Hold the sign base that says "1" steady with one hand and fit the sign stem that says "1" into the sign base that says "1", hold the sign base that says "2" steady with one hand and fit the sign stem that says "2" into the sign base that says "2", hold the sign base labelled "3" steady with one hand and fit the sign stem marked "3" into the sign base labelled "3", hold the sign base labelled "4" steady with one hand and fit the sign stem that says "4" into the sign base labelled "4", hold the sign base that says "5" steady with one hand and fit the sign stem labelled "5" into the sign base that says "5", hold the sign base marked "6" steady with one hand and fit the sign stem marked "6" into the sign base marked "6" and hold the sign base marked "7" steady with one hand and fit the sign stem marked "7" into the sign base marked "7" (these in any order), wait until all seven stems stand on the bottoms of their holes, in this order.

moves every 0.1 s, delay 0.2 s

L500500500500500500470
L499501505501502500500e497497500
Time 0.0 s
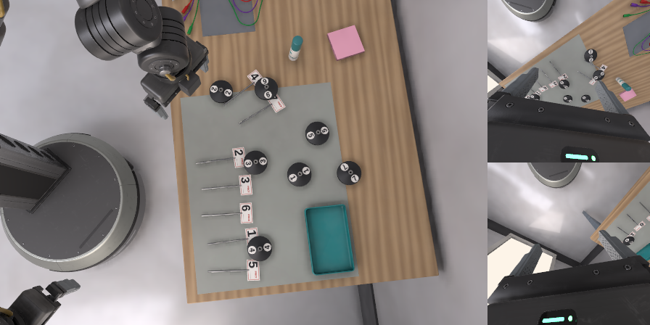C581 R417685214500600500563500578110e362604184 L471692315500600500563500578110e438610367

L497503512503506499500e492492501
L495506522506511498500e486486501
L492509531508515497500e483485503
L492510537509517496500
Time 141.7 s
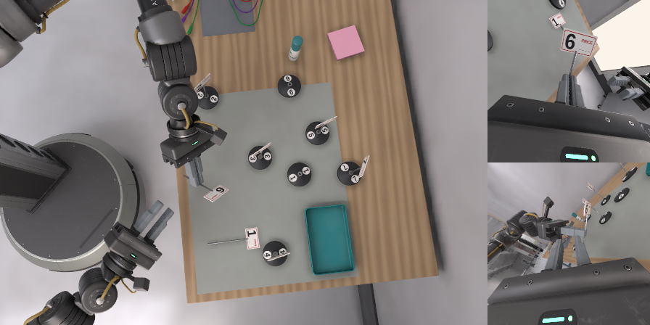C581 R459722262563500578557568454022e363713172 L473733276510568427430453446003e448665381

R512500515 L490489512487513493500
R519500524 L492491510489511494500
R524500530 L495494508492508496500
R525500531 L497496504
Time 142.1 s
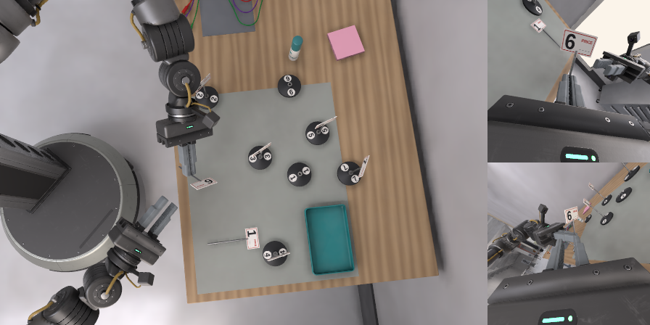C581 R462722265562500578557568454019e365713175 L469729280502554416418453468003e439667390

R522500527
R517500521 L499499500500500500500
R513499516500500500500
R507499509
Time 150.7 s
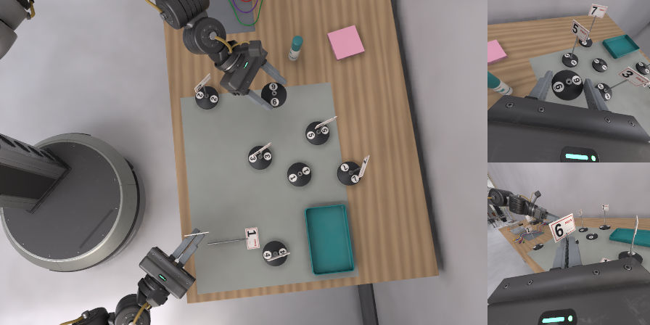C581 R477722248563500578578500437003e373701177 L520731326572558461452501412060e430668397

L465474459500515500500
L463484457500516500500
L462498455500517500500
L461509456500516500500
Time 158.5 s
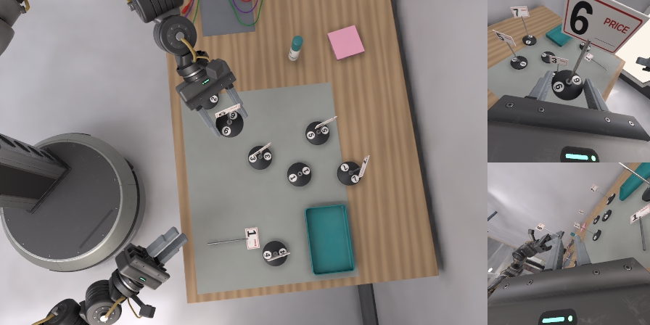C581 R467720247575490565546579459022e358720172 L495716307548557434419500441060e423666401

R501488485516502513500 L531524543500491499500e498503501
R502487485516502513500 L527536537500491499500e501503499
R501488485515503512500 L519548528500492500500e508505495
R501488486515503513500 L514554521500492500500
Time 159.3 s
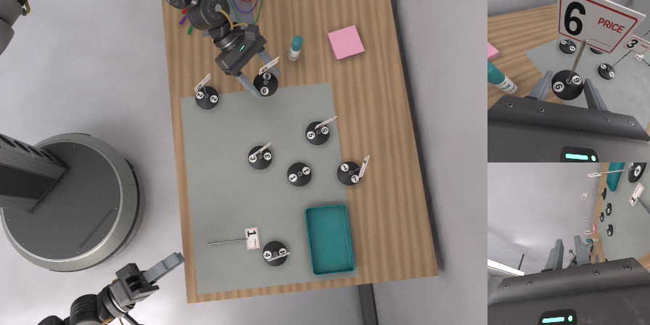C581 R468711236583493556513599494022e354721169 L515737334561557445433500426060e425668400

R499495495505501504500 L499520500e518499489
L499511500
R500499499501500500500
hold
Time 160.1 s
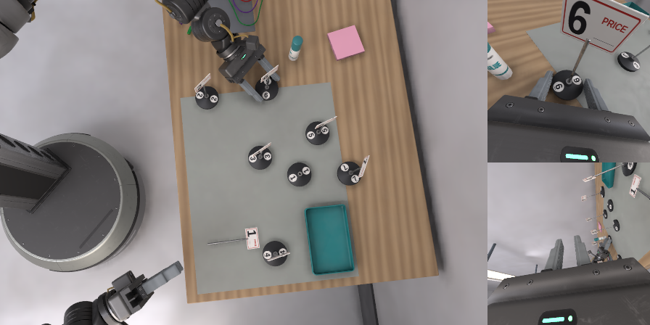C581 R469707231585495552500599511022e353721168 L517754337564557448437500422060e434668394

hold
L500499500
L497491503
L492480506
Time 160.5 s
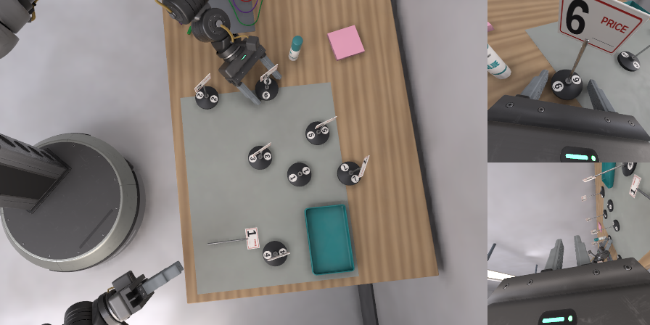C581 R469707231585495552500599511022e353721168 L516754337564557448437500422076e434668394

L485471509499499504500
L478466509497497509500
L475464506496495514500
L473465503495494517500
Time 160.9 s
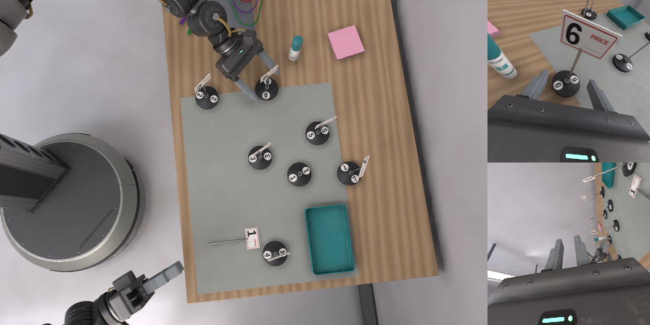C581 R469708231585495552500599510022e353721168 L514748339563558449438498422076e428667398

L473466498495494519500
L473466493495495519500
L476466481496496519500
L479469467497498518500
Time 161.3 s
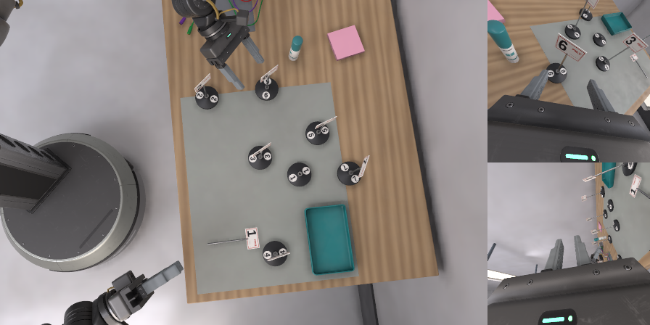C581 R469707232585495552500599511022e353721168 L504735340554567449446481418076e416662404

L484476453498499515500
L487485445498501512500e533505483
L486494441498501511500e537508480
L483500442499502511500
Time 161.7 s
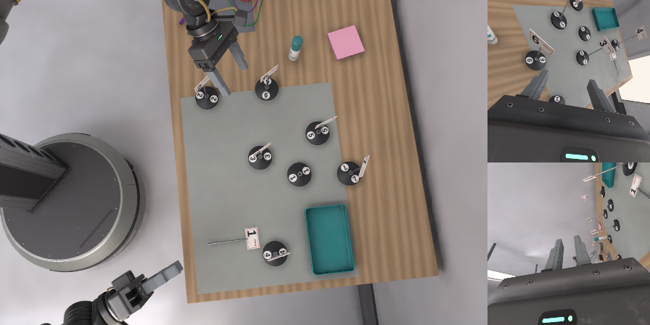C581 R468707232585495552500599510022e353721168 L495722329540575447455466417076e419659403

L479505443500501511500
L477509445502500511500
L478513447505499511500
L481515447508499510500
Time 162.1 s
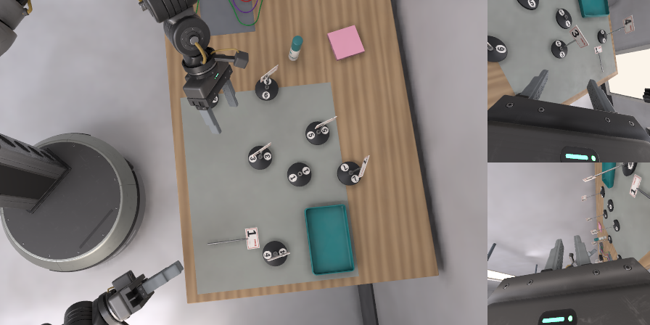C581 R469707232585495552500599510022e353721168 L489722307528579446459458419076e433662394

L485515446511498508500
L489515446513496507500e552504428
L492514447516494505500e549498416
Re500500500 L496513447518493503500e542486407
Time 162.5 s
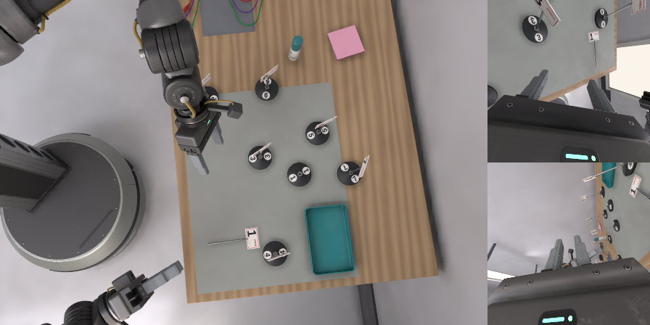C581 R469707232585495552500599510022e353721168 L482727286518587454467461414076e452666376

L500510448518492500500e532477401
L504507450518491499460e521467401
L507505452517489498460e509463403
L511506455515487499460e498465407
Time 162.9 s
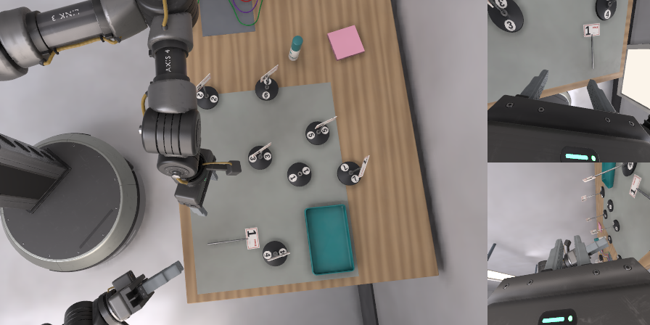C581 R469708231585495552500599510022e353721168 L480733265516596475476480405076e469662342

L514511462511486503460e492476423
L515516470506485507500e491489444
L514522481502486511500e493501463
R500500502 L512525488499487513500e496510476
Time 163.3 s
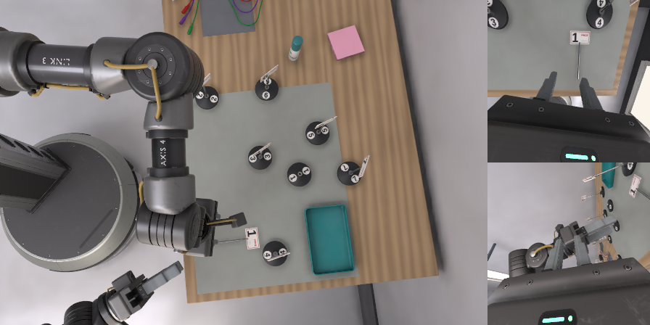C581 R468708231585495552500599511022e353721168 L484735249519598496490498401045e470649306

L508524494498491511500e499516487
L505521497498495506500
L501515499499498503500
hold
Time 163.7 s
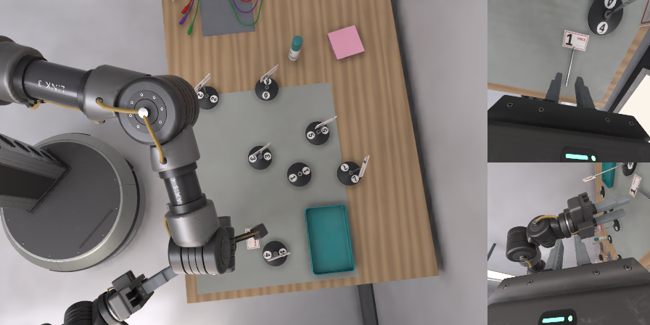C581 R469707232585495552500599510022e353721168 L489744242502600501510501401026e468652294

hold
hold
L499507500500500499494
L499515501500499499492
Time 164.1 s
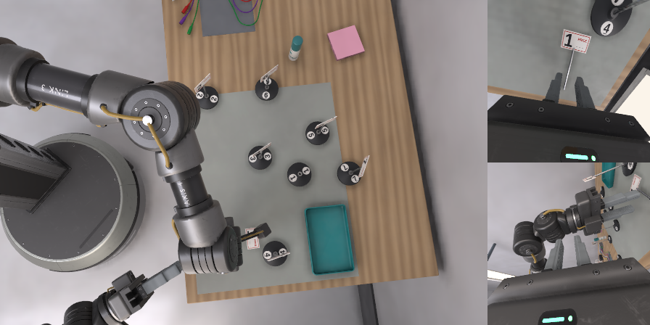C581 R468707232585495552500599510022e353721168 L490748241499600500512500401026e468655294

L498520501
L499518501
L500513500
L500508500
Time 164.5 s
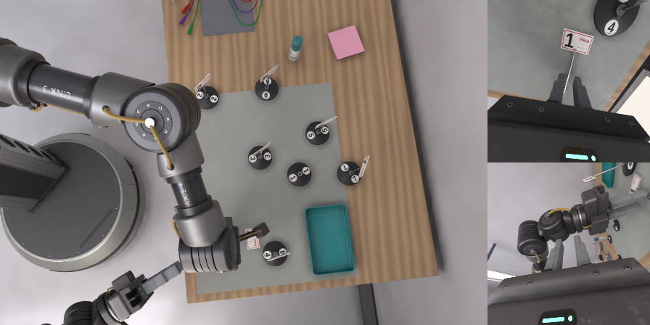C581 R468707231585495552500599510022e353721168 L489753242500600500513500401018e469658293

hold
hold
hold
L500501500500500500482
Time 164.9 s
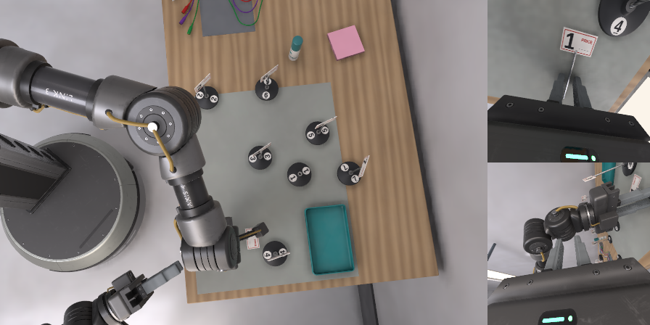C581 R468707232585495552500599510022e353721168 L489756242500600500513500401018e469660293

hold
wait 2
L500501500
hold
hold
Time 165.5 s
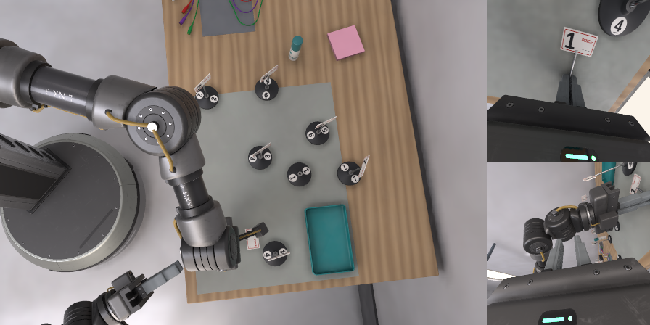C581 R468707232585495552500599510022e353721168 L489756242500600500513500401003e469660293

hold
L500489500
L499477500500501501500
L497468500498507502500
L494470501497513503500
L493472502496518504500
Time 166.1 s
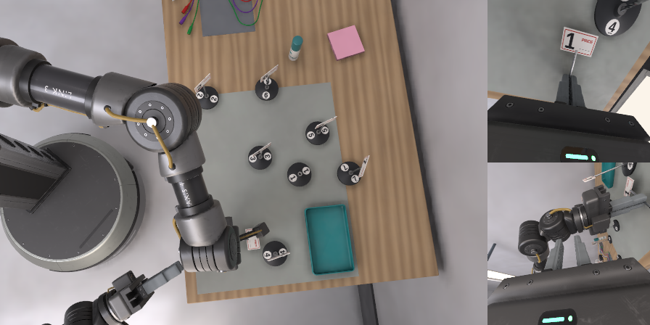C581 R469708231585495552500599511022e353721168 L489751242500600500512500401003e469658294

L492473502495519504500
L492474502495520504500
L491474501495520504500
L491473501495520505500
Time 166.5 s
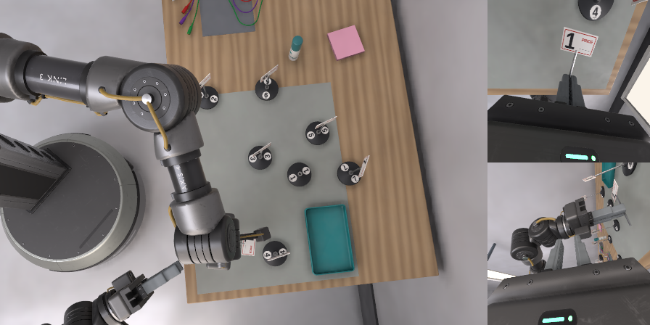C581 R468707232585495552500599510022e353721168 L487741242495600495491495401003e469651299

L491473502495519505500
L492474503496519505500e497481507
L492474502496520504500
L491473502495520504500
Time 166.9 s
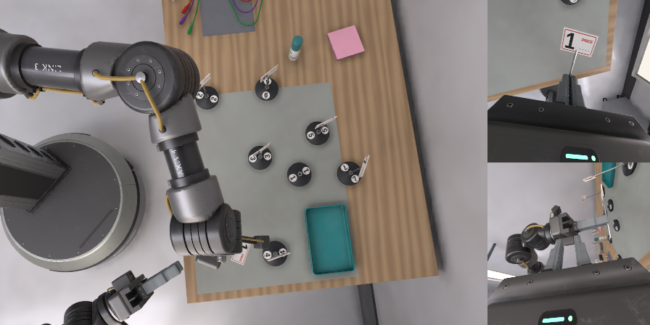C581 R468707232585495552500599511022e353721168 L483730243487599490463486408003e469644304

L491473502495520504500
L491473503495519505500
L492473502496520505500
L492474503496519504500
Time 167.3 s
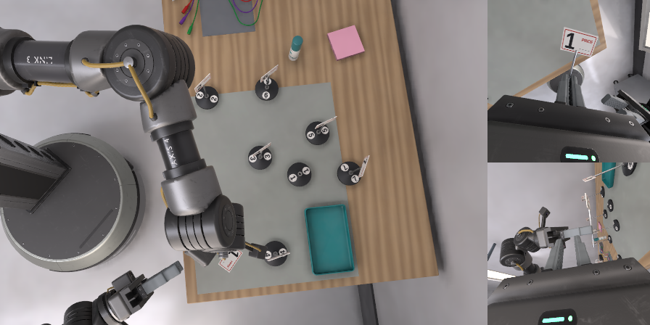C581 R468707232585495552500599510022e353721168 L480719244479597488441478423003e468637307

R501500500500500500497 L492476502496518504500
R507499504 L493480502496515503500
R516499510500500500497 L495485502497511503500
R523498515 L498492502499506501500
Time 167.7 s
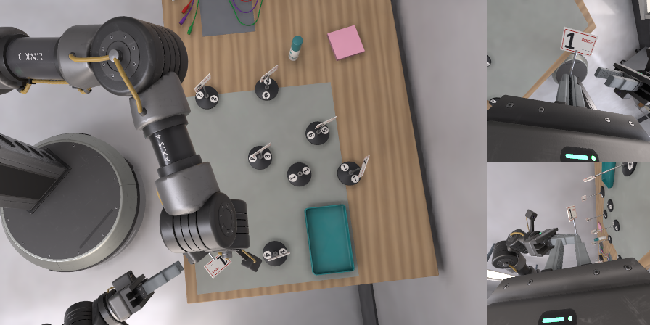C581 R469707232585495552500599511022e353721168 L477709245470595489425470441003e466631306

R526499516 L499497501
R523498514
R518499511
R510499506
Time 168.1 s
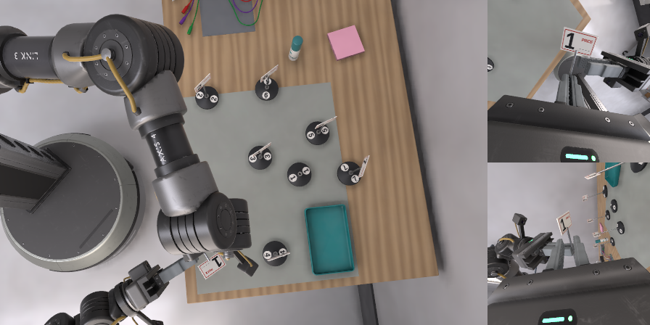C581 R478707237585495552500599511019e360719174 L476707245468594490421468448003e464629305

R504500502
hold
R499500500500500500481
L500500500
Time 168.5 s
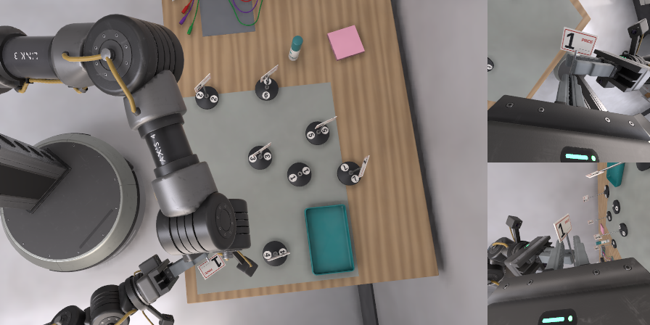C581 R481707239585495552500599510019e364717179 L476706245468594490421468448003e464629305

hold
R500499500
R500499500
hold
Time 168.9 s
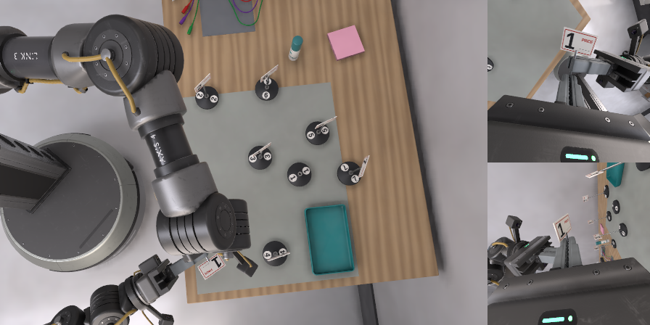C581 R481707239585495552500599510003e364717179 L476706245468594490421468448003e464629305

hold
hold
hold
R499499500
hold
hold
hold
L500500500500500500519
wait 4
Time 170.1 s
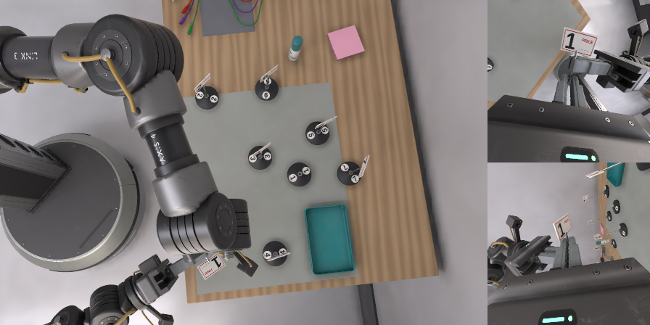C581 R481707239585495552500599510003e364717178 L476706245468594490421468448008e464629305

R500500500
L502494501
L506483502
L513473501500498499500
L522469499500495496500
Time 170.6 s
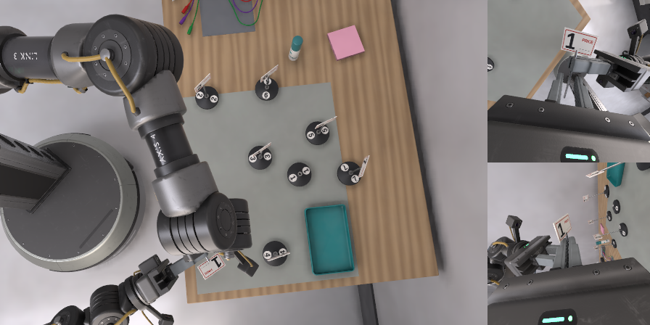C581 R481707239585495552500599511003e364717178 L476706245468594490421468448022e464628305

R499500499498500499500 L530473496501490493540
R499502498495499496500 L536482492502486490540
R498503496491499493500 L539491490502484488540
R498505494488498490500 L541493489502483487540
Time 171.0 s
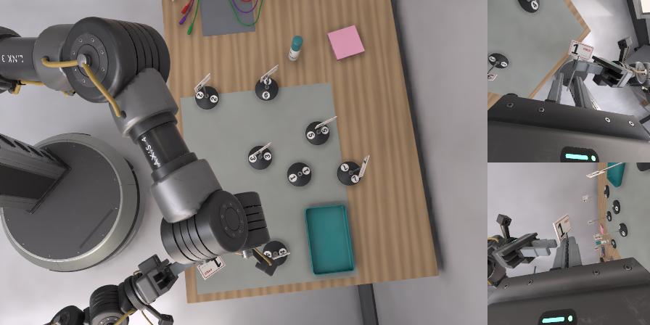C581 R481707239585495552500600510003e364717178 L484695245473596488423471443022e461622302

R497505493486497488500 L540494490502483487534
R497506493484497487500 L539494491502483487500
R497505493484498487500 L537497493502483487500
R497505494484497487500 L535499495502483487500
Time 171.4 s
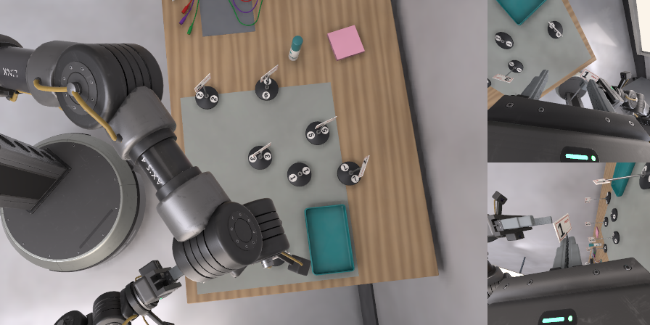C581 R480709237583492556515599493003e364715176 L501691241494599487436486424080e459622294

R497506493484497487500 L532503499502483487500
R497506493484497487500 L530506502501483487500
R496507493484498487500 L526510505501483487500
R496506494484497487500 L523513508501483487500
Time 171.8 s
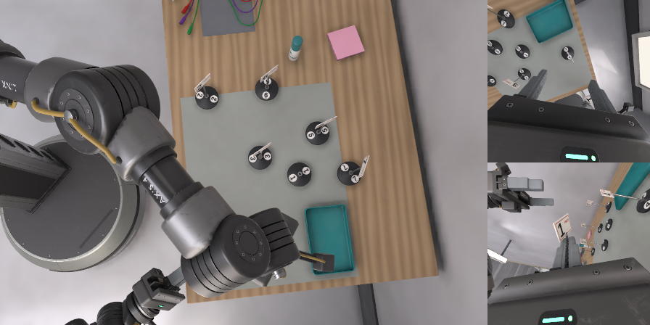C581 R479710235579490560530592475003e364712173 L513691240510599490451496413080e458624287

R497506493485497487500 L519516512502483487500
R497506494484497487500 L516519515502483487500
R497507494484497487500 L512524518502483487500
R497506493484497487500 L510526521501483487500
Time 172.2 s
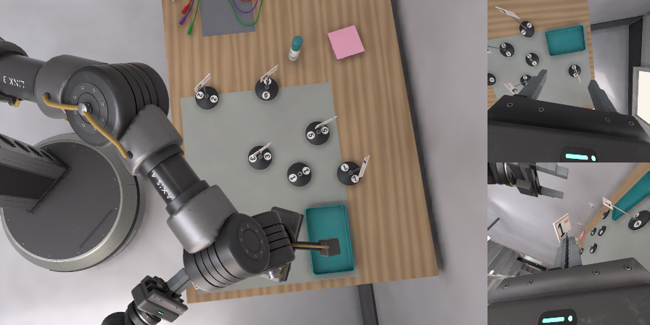C581 R478714232575490566549576457003e364710170 L523697243531595498475506403080e460627290

R497507493485497487500 L508528523501483487500e508511510
R497506493484498487500 L506529524502483487500
R496507493484498487500 L505530524502483488500
R496507492484497487500 L505530525502483488500
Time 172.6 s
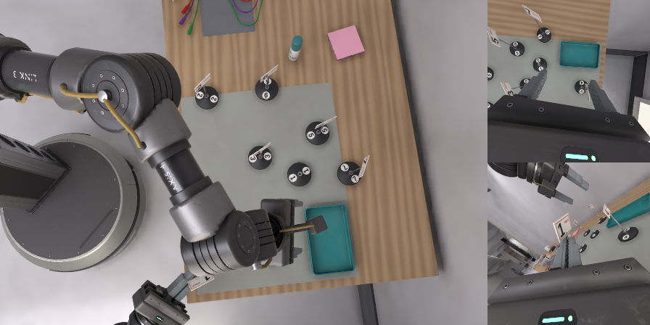C581 R477716229570491571563555445003e365706168 L527707252546588509500510401080e463631295

R497507493484497487500 L505530525502483488500
R497507494484497487500 L505529525502484487500
R497507494485498487500 L505529524502484487500
R497507493485497488500 L504529525502483488500
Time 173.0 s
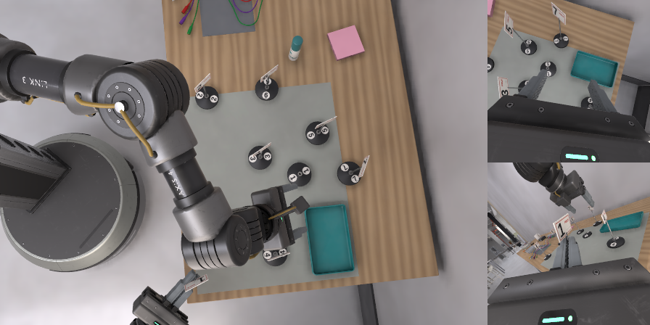C581 R475719226567495574572530438003e366703167 L529719261556579523525511404080e466638295

R498506494487498489500 L504529524502483488500
R498504495489498492500 L504529525502483487500
R498503498493499495500 L504529525502484487500
R499501498 L504528524502484488500
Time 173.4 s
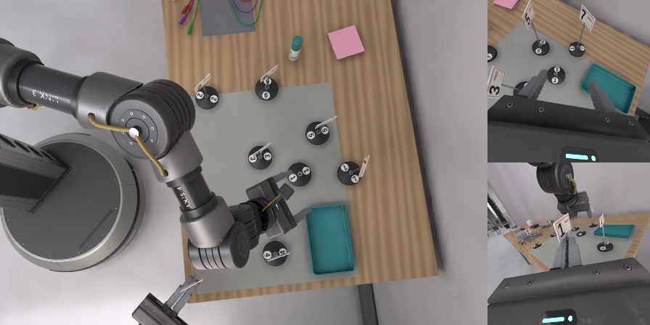C581 R475721224564498577577507436003e367700166 L530729270561570537545508411080e467649290

L504526521501487490500
R500500500 L504524515501491494500
L504518509
hold
